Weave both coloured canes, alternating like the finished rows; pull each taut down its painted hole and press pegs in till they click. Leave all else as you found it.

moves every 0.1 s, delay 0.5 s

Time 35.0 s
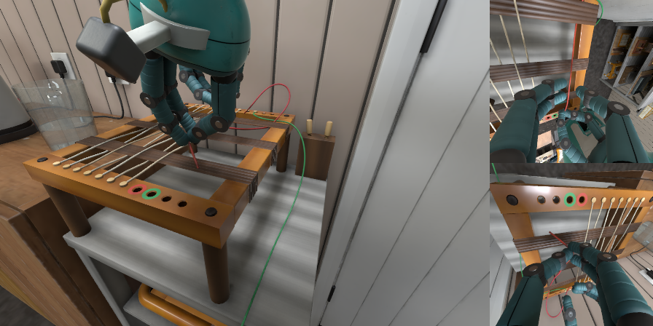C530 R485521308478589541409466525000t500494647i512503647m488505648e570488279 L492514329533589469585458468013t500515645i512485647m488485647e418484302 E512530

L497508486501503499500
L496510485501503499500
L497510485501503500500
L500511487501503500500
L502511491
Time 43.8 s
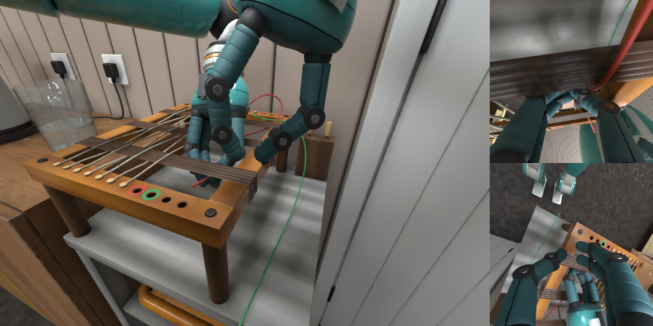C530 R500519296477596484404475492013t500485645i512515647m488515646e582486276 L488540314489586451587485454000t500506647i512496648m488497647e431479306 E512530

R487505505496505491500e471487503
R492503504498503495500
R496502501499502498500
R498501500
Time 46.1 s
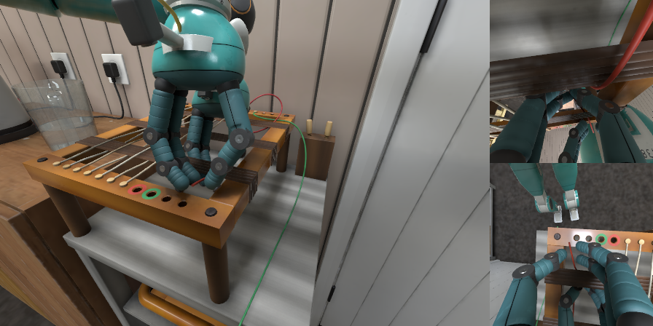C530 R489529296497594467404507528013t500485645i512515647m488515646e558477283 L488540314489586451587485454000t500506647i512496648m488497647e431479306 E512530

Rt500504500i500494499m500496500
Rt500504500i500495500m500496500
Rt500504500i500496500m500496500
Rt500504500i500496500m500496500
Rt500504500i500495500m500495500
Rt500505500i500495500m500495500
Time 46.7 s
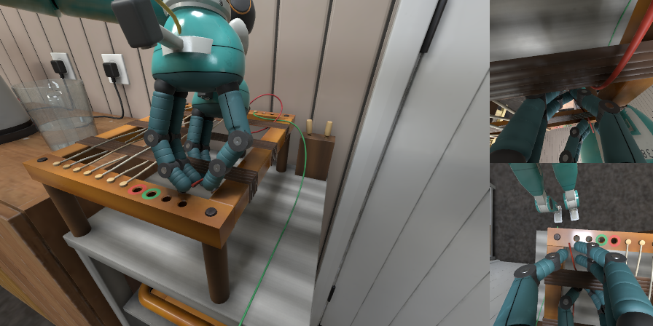C530 R489529296497594467404507528005t500489645i512509646m488511646e558477283 L488540314489586451587485454000t500506647i512496648m488497647e431479306 E512530

Rt500505500i500494500m500494500
Rm500493499
Rt500505498i500495498m500495498
Rt500508497i500494497m500494497
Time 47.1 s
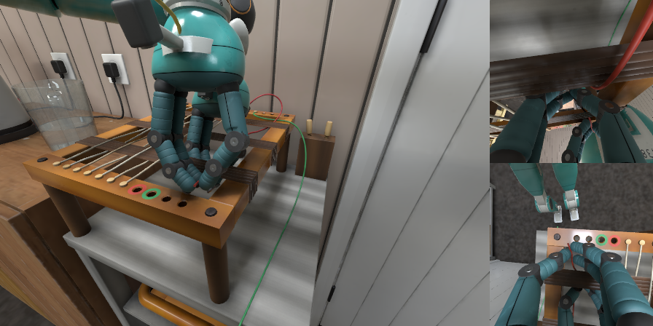C530 R489529296497594467404507528000t500492646i512506647m488508647e558477283 L488540314489586451587485454000t500506647i512496648m488497647e431479306 E512530

Ri500494497m500494497
hold
hold
hold
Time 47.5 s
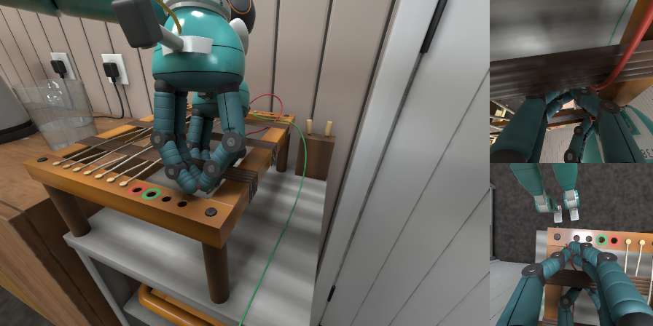C530 R489529296497594467404507527000t500493647i512503648m488506648e558477283 L488540314489586451587485454000t500506647i512496648m488497647e431479306 E512530

Lt500496497i500504498m500503498
L501499501t500501499i500498499m500497499
L502497501t500508499i500491499m500491499
L503494502t500510500i500489500m500489500
R499497498 L503489505t500509500i500489500m500489500
R498493495500500501500 L503485508500499500500i500494500m500494500
R497488489502500504500 L502481510499493503500t500501500i500498500m500498500
R495484483504500508500 L500480510498485507500e505482503
R494481478506499513500 L497480507498473513500e501479502
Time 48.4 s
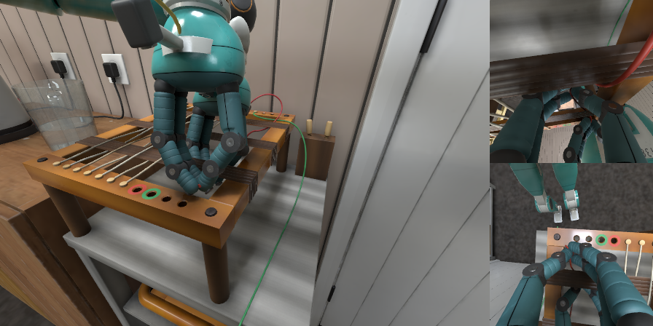C530 R489529296497594467404507527000t500494647i512503648m488506648e558477283 L489538315489586451588485454008t500514646i512488647m488488646e432478306 E512530

R493480474508498516500 L494480505497462518500e495483501
R492480473509497517500 L493480502495457522500e492488500
R492482472509497518500 L492483500493455525500e490491500
R493482474510498517500 L492484495492455527500
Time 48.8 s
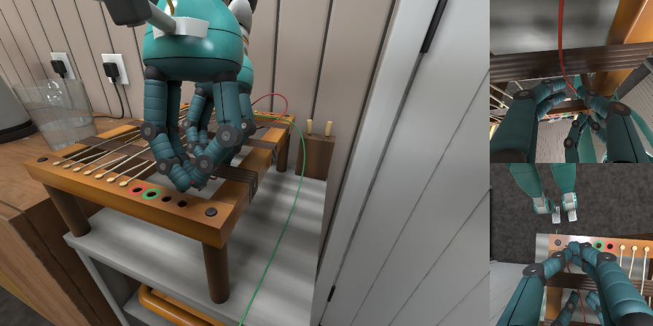C530 R487523291489595471404497527000t500494647i512503648m488506648e562477283 L489530319491585448595491469015t500516646i512485647m488485646e434473307 E512530

R494484477509499515500 L492487489491455528500
R495488483507499511500 L492490485490456530500
R497493489504499506500 L491492483488457531500
R498497495501499503500 L491492482486458531500
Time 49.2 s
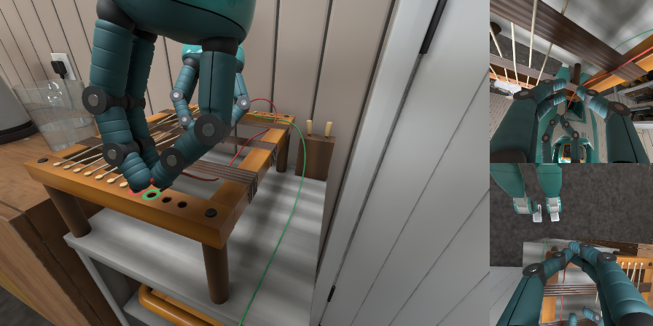C530 R484516281469593482406473522000t500494647i512503648m488506648e574479281 L487523319499580439596518523014t500516646i512485647m488485646e431468307 E512530

L491492481485459532500
R500500500 L492492481484461534500e481486494
L493493482482463534500e484486494
L495498482481464534500e485495494
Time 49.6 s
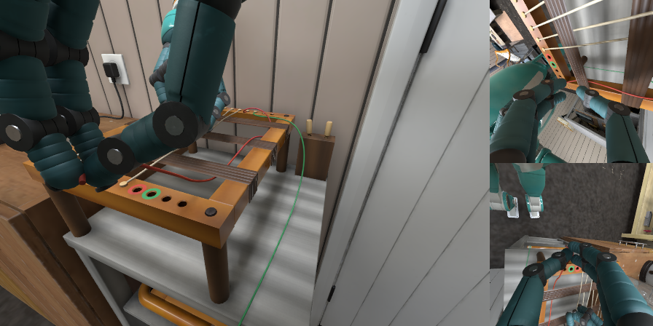C530 R481511274454588492412456517000t500494647i512503648m488506648e579481279 L484518313510572431547558567014t500516646i512485647m488485646e422464306 E512530

L497503483480466534500
L499508484479469535500
L501511485480472532500
L502509489485480524500
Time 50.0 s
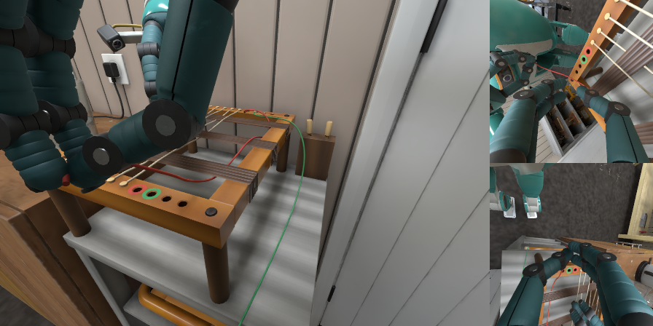C530 R481510273453588491412455516000t500494647i512503648m488506648e580482278 L480514304523560423466579552014t500516646i512485647m488485646e414459303 E512530

L501506493490487516500
L500503497495493508500
L500501498498497504500
L500500499499499501500
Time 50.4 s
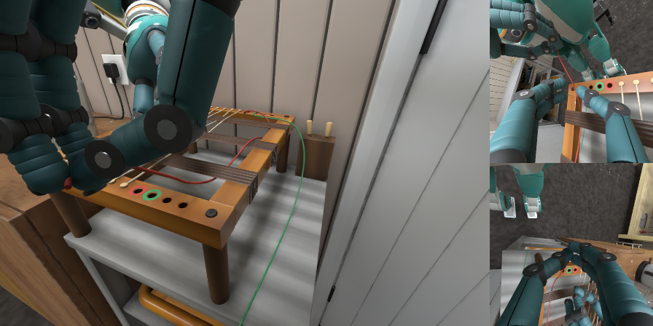C530 R481511273453588491412455516000t500494647i512503648m488506648e580482278 L481518297532549419420559504014t500516646i512485647m488485646e410459301 E512530

hold
hold
L501501498498499501500
L501502495496497501500
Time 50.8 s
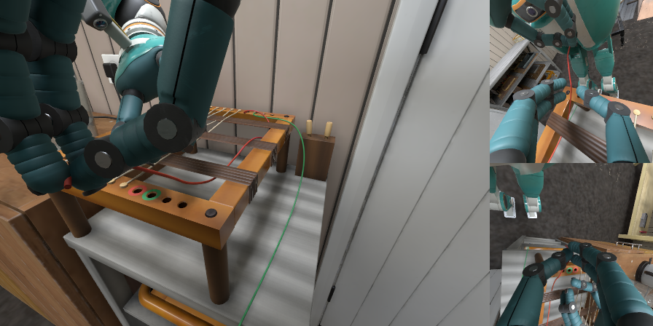C530 R481511273453588491412455516000t500494647i512503648m488506648e580482278 L481519295534547419414550493014t500516646i512485647m488485646e409459301 E512530

L502503491494494502500
L503504488493492502500
L504505487494494502500
L504505488496496501500
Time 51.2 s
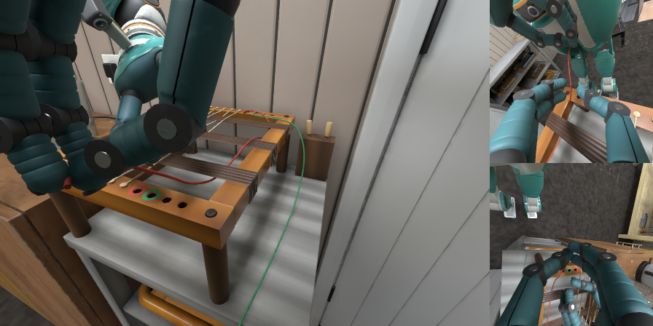C530 R481511273453588491412455516000t500494647i512503648m488506648e580482278 L481519295534546418413549491014t500516646i512485647m488485646e409459301 E512530

L504504491
L503503494
hold
hold
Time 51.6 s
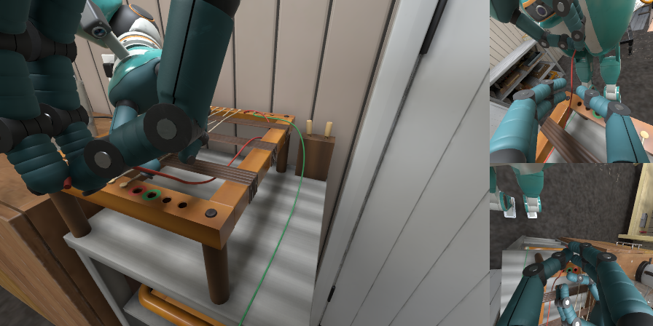C530 R481511273453588491412455516000t500494647i512503648m488506648e580482278 L483520290541539418413545479014t500516646i512485647m488485646e407461300 E512530

hold
Lt500494500i500505500m500504500
hold
Lt500494500i500506500m500505500
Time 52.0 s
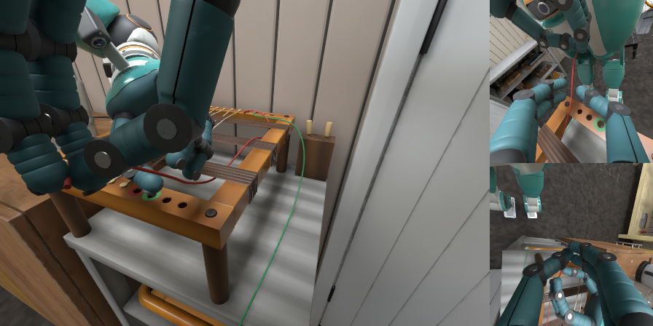C530 R481511273453588491412455516000t500494647i512503648m488506648e580482278 L484521288542539418414545477014t500516646i512485647m488485646e406462300 E512530

Lt500494500i500506500m500505500
Lt500494500i500506500m500505500
Lt500494500i500506500m500505500
Lt500494499i500506499m500505500
Li500507499m500506500
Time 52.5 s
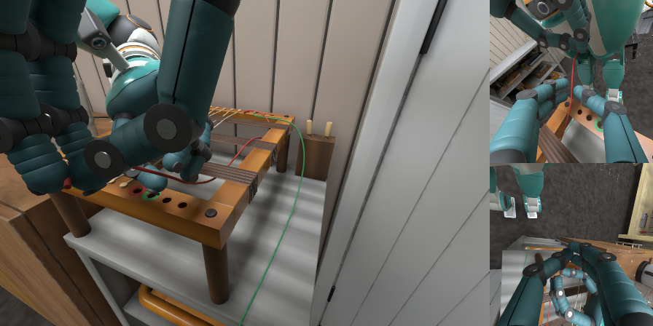C530 R481511273453588491412455516000t500494647i512503648m488506648e580482278 L484521288542539418414545477005t500511646i512489647m488488646e406462300 E512530

Lt500497499m500507499
Lt500496498i500503498m500503498
Lt500492497i500505498m500505498
hold
Li500506498
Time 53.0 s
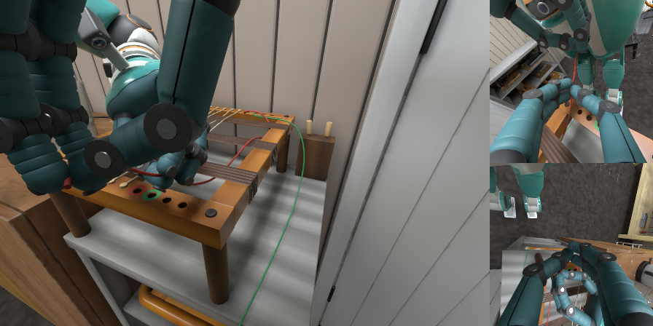C530 R481511273453588491412455516000t500494647i512503648m488506648e580482278 L484521288542539418414545477000t500507647i512495648m488495648e406462300 E512530

Rt500504497i500497498m500496498
Rt500497499i500504499m500503499
Rt500489499i500512499m500510499
Rt500487500i500515500m500513500
Rt500489500i500513500m500511500
Rt500495500i500507500m500506500
Rm500502500
hold
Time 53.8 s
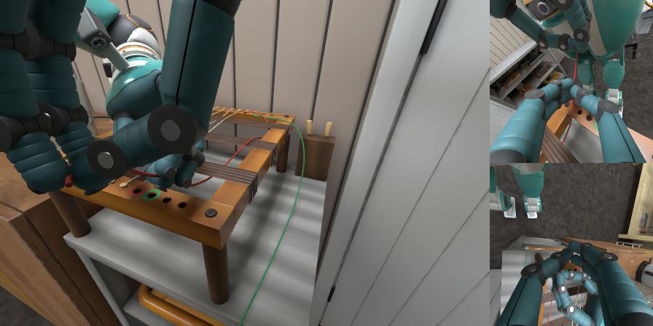C530 R481511273453588491412455516006t500488646i512509646m488511647e580482278 L484521288542539418414545477000t500505647i512496648m488495648e406462300 E512530

hold
R501499501
R505496501
R509491502501500500500
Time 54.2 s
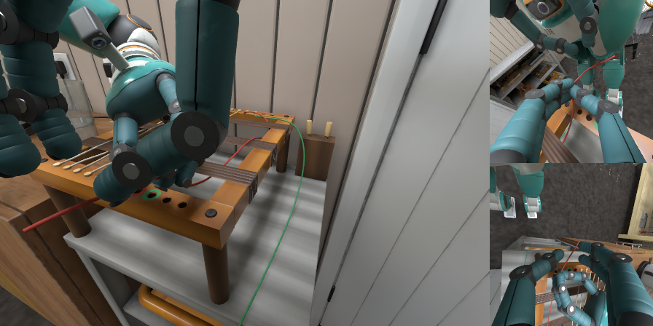C530 R481511273453588491412455516022t500480646i512519647m488519647e580482278 L484521288542539418414545477000t500505647i512496648m488495648e406462300 E512530

R518488504502500499500 L499499500501499499500
R528487507505500498500 L498498501503498496500
R537489512509500498500 L497495503506496490500
R544495517512499497500 L495492504510494485500
R546501524515499496500 L493490505514493481500
R543505532516499495500 L492489506517492479500
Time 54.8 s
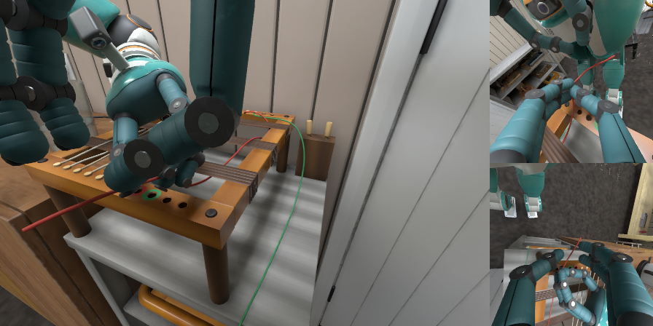C530 R484508274453588492412455516022t500480646i512519647m488519647e583480277 L484521288542539418414545477000t500505647i512496648m488495648e406462300 E512530

R537507540516499495500 L491489507518491480500
R531510546516500495500e520497486 L491489507518491481500
R529512549516500494500 L492488506520491482500
R528512550516500493500 L493488506521491483500
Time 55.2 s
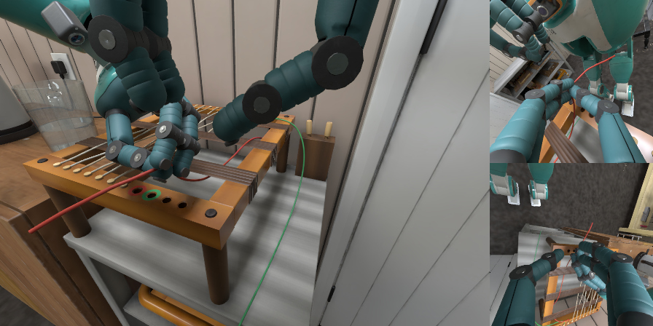C530 R501505280456590505411456509022t500480646i512519647m488519647e599476271 L482519289554540426424561478000t500505647i512496648m488495648e396461294 E512530

R528511549516500493500 L492488506522491484500
R529512549516500493500 L491490506523491485500
R529512549516500493500 L490491505524490486500
R528512549516500492500 L490492505524490488500
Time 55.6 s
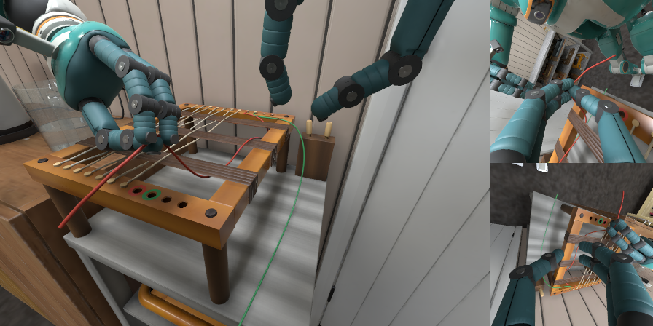C530 R516508299463589526408462498022t500480646i512519647m488519647e608475264 L479514292574539445448585490000t500505647i512496648m488495648e382459282 E512530

R528512549516500492500 L488494504524490490500
R527513549515500492500 L486496504525490491500
R524517546515501492500 L487497503525490492500
R518522539514501492500 L489498502523490494500
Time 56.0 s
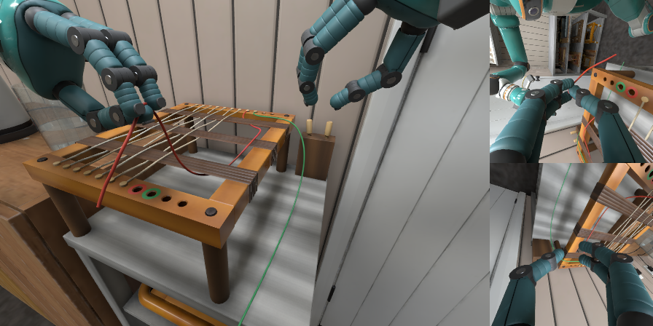C530 R529513321472584546404473490022t500480646i512519647m488519647e612477261 L476509295588535469468593515000t500505647i512496648m488495648e372455270 E512530

R511523529511501493500 L492500502518492496500
R504519518508501495500 L495501501512495498500
R499513509505501497500 L498501500506498499500
R499508503 L499500500503499499500
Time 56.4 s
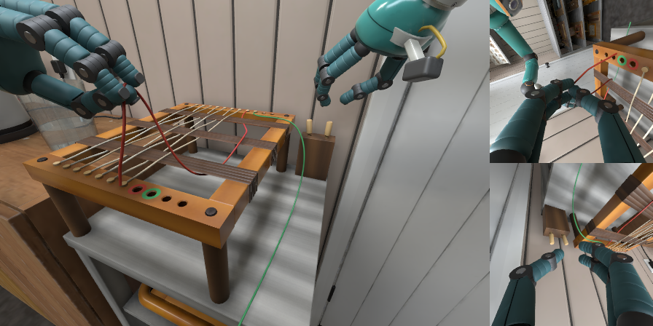C530 R542518342482575564402488486022t500480646i512519647m488519647e611481260 L471506298596529495476586545000t500505647i512496648m488495648e367451258 E512530

R499503501501500500500
hold
hold
R501502500 L501502499
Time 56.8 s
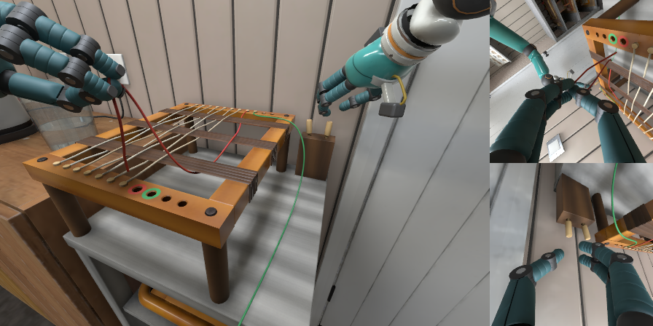C530 R546526353489566574401500486022t500480646i512519647m488519647e608487261 L468506299597524510475576561000t500505647i512496648m488495648e366448254 E512530

R501505500 L502504498
R502510501 L503507497
R502513501 L504508497
R502514501e499503499 L504509497
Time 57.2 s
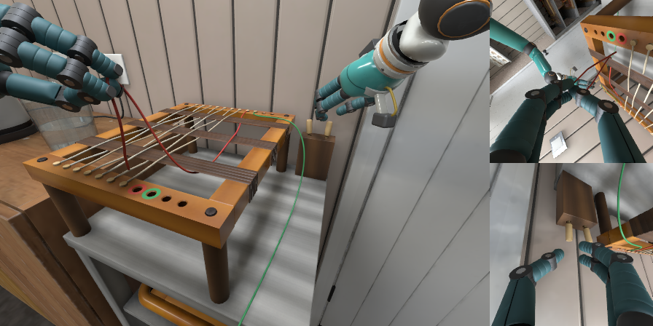C530 R546527354490565575401500486022t500480646i512519647m488519647e608488261 L468506298597523511475575562000t500505647i512496648m488495648e366448254 E512530

R501513501 L503509497
R500510500 L502509498500501501500
R500508499 L501510499e502504506
R500504500 L500510500500500502500e502502505
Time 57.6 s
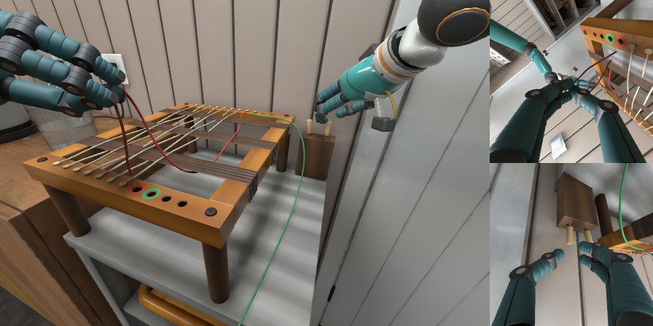C530 R546530354490565575401500486022t500480646i512519647m488519647e608489260 L469508298597523511475575562000t500505647i512496648m488495648e366450255 E512530

L500512500501499503500
L500513499503499504500
L500516499504500506500
L500517499505500508500
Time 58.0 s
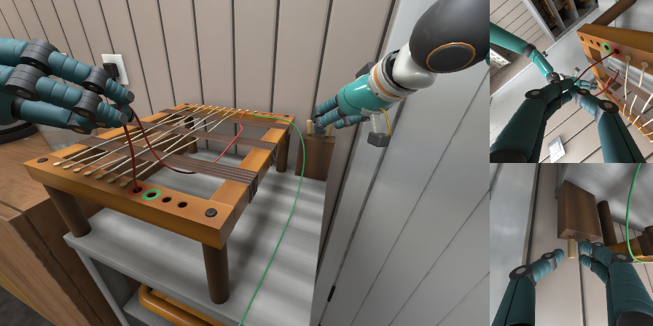C530 R547536354490565575401500486022t500480646i512519647m488519647e608491260 L470512297597524510475575562000t500505647i512496648m488495648e366453257 E512530

L500517499506499509500
L499516499506499510500
L499515499505499509500
L499511499504499506500
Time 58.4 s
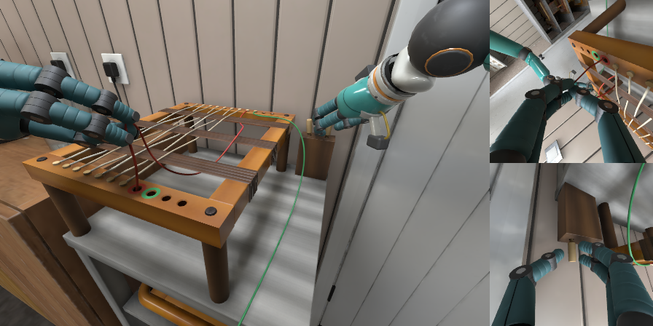C530 R547536354490565575401500486022t500480646i512519647m488519647e608491260 L470519296595529512470571564000t500505647i512496648m488495648e366454259 E512530

L500507499502499504500
L500503500
L500501500500500501500
hold
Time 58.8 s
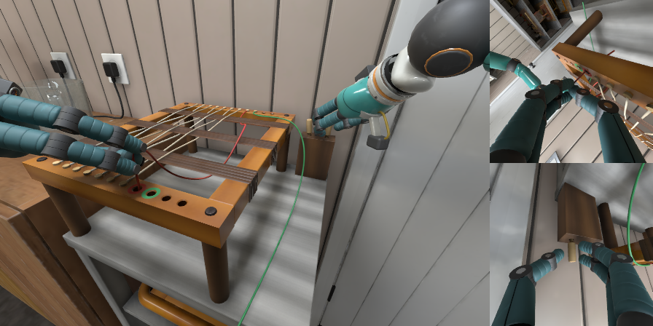C530 R547536354490565575401500486022t500480646i512519647m488519647e608491260 L470525296591539516461561569000t500505647i512496648m488495648e367455259 E512530

hold
Rt500505500i500496500m500495500 Lm500504498
Rt500506500i500495500 L500499499t500498498i500501498m500501498
Rt500506500i500495500m500494500 L501498498t500506499i500494499m500495499
